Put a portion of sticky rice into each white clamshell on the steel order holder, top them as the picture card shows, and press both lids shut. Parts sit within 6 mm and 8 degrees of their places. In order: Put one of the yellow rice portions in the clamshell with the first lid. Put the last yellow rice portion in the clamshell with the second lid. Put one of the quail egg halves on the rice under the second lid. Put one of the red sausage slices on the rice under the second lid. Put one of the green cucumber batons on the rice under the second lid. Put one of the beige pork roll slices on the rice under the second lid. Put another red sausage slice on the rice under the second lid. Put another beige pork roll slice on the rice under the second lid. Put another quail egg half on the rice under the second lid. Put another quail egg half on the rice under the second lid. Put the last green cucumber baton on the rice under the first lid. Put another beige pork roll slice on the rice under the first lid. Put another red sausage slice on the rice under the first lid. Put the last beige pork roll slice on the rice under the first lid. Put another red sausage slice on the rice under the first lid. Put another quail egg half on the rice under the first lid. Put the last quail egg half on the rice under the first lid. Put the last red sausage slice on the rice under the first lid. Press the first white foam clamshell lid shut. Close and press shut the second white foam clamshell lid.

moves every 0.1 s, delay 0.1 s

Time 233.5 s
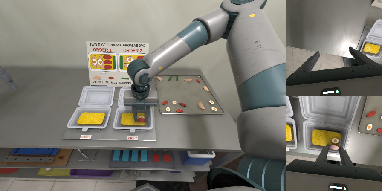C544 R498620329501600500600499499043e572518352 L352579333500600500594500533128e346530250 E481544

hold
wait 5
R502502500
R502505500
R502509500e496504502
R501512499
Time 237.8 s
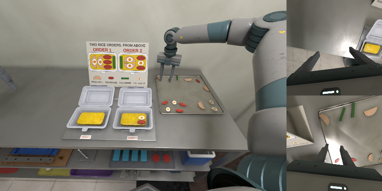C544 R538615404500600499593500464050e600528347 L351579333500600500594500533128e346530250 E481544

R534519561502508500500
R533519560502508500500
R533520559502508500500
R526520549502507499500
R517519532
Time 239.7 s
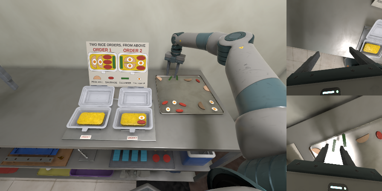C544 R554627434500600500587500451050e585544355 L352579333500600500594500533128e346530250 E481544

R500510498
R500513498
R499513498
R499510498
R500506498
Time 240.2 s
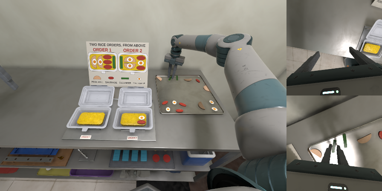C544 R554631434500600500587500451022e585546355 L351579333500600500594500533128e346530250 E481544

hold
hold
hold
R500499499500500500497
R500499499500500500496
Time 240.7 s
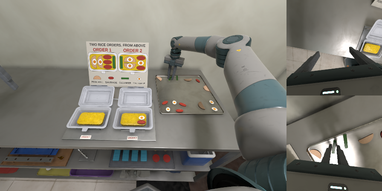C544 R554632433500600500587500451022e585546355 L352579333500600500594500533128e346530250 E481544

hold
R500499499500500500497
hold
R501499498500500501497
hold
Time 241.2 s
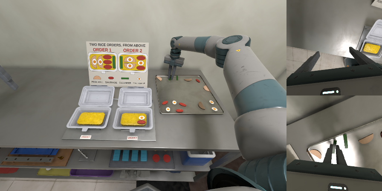C544 R553632433500600500587500451013e585547355 L352579333500600500594500533128e346530250 E481544

hold
R500498499500500500500
R500492499
R498484496e496490500
R491474485500498500500
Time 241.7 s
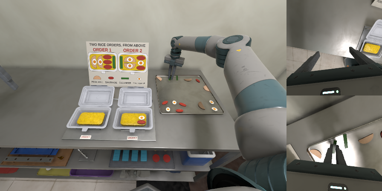C544 R553631433500600500587500451013e585546355 L351579333500600500594500533128e346530250 E481544

R483468470500496500500
R474466455500494500500
R467468445500493500500
R463471439500492500500
R461473436499491500500
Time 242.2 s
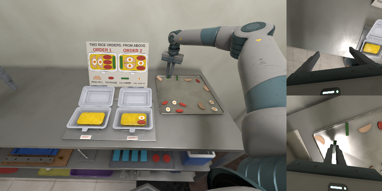C544 R545620420500600501590500456013e592536352 L351579333500600500594500533128e346530250 E481544

R461474436499491500500
R461474435499491500500e504476491
R461475435499492500500e500476492
R461476435499492500500e496477494
R460481434499492500500e491480497
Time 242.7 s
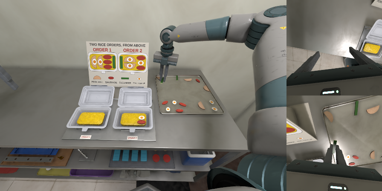C544 R530610396500600501594500467013e598525347 L351579333500600500594500533128e346530250 E481544

R459487434499491500500e487484500
R457495434498491500500e480486503
R455501436498491500500e474488506
R450507440499491500500
R447511444499492501500
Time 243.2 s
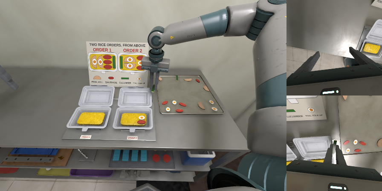C544 R513607371500600501598500478013e593518346 L351579333500600500594500533128e346530250 E481544

R444513446499492501500
R443514447499492501500
R442514448499491500500e437496511
R443515449499491500500
R445515451499492501500
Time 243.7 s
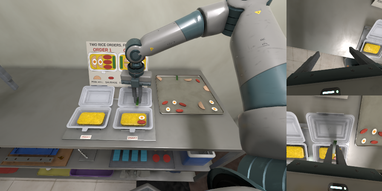C544 R491612350501600501599499489013e573515351 L351579333500600500594500533128e346530250 E481544

R450516455500493501500
R462516466500495501500
R476515477500496501500
R488511488
R496506494
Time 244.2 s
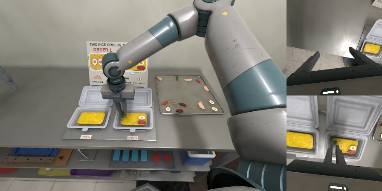C544 R474619336500600500600500498013e550517352 L352579333500600500594500533128e346530250 E481544

hold
hold
hold
hold
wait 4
R502499500
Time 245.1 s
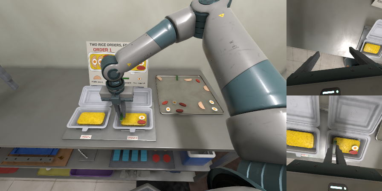C544 R474620335500600500600500498013e550517353 L352579333500600500594500533128e346530250 E481544

hold
hold
R501502500
R501505500
R501509500
R501512500
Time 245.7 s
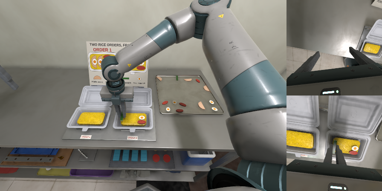C544 R474621336500600500600500498013e550518353 L352579333500600500594500533128e346530250 E481544

R501512500
R501510500
hold
hold
hold
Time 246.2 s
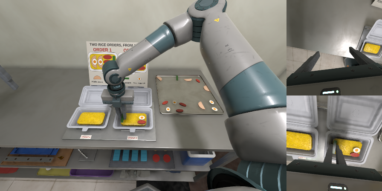C544 R474625336500600500600500498013e549520354 L352579333500600500594500533128e346530250 E481544

hold
R501499499500500500506
hold
hold
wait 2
R502493499
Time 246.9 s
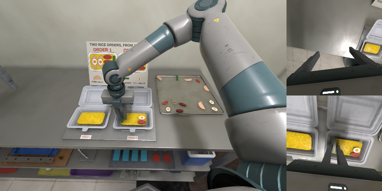C544 R474625336500600500600500498019e549521354 L352579333500600500594500533128e346530250 E481544

R505486501
R518479508e522488497
R534477516e540488496
R551480524e557492496
R562486528e569499495
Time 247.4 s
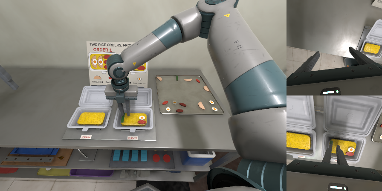C544 R480619339500600500600500498019e555517353 L352579333500600500594500533128e346530250 E481544

R567490531e572503492
R569492532e573506489
R569493532500499499500e571508486
R570493532e570510483
R570495532e567512480
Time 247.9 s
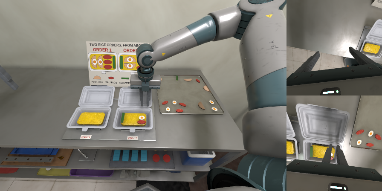C544 R505615351500600500600500499019e583518349 L351579333500600500594500533128e346530250 E481544

R570497533e564515478
R570500533e560517477
R570503533e555519476
R570505533e553526476
R569506532e550531476
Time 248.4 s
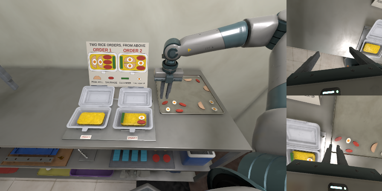C544 R532615365500600500600500499019e608523341 L351579333500600500594500533128e346530250 E481544

R570507532e545530476
R570507532e539525476
R570508533e533520477
R569507533e528518479
R569507532501499500500e524517481
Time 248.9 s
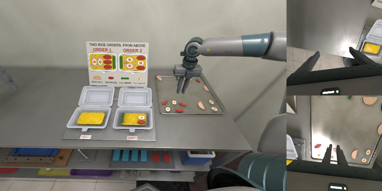C544 R559618378500600500600500499019e626534331 L351579333500600500594500533128e346530250 E481544

R569507532e520514483
R570507532
R569507533
R569507533e508517495
R569507533
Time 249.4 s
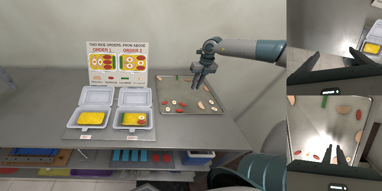C544 R586621392499600500600501500019e635540323 L351579334500600500594500533128e346530250 E481544

R569508532
R566509531
R548511522
R527511513
R510508505
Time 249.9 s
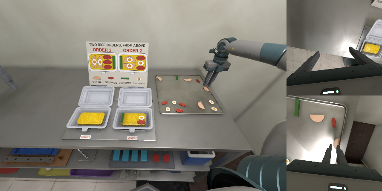C544 R610625403499600500600501500019e637545322 L351579334500600500594500533128e345530250 E481544

hold
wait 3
R500499499
R499499499
R498499499
hold
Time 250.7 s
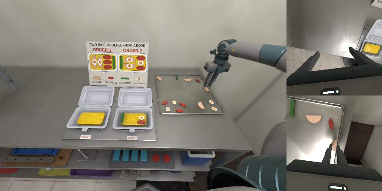C544 R612627404500600500600500500019e637546323 L351579333500600500594500533128e346530250 E481544

hold
hold
hold
R500499499500500500481
R500501499
R500504499
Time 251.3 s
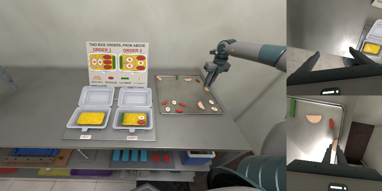C544 R611627404500600500600500500018e636546323 L351579334500600500594500533128e346530250 E481544

R500507499
R500509499
R500510499
R500508499
R499505499
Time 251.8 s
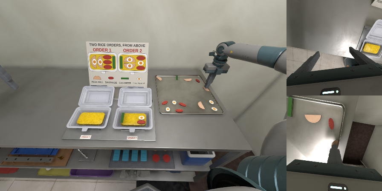C544 R611630404500600500600500500000e636547323 L351579334500600500594500533128e346530250 E481544

R498502499
R496500499
R493500499
R491500499
R489500499
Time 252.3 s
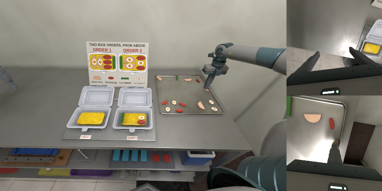C544 R610632404500600500600500500000e636548324 L351579334500600500594500533128e346530250 E481544

R488500499
R488500500
R488500500
R490499500
R492499499e494497507
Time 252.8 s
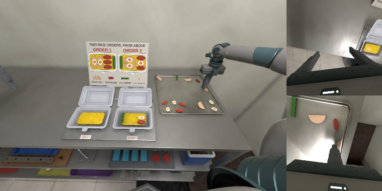C544 R606632404500600500600500500000e635547325 L351579334500600500594500533128e346530250 E481544

R495498499e495495505
R498496499e496495504
R499492499500500500500e497496503
R500489499
R500490499
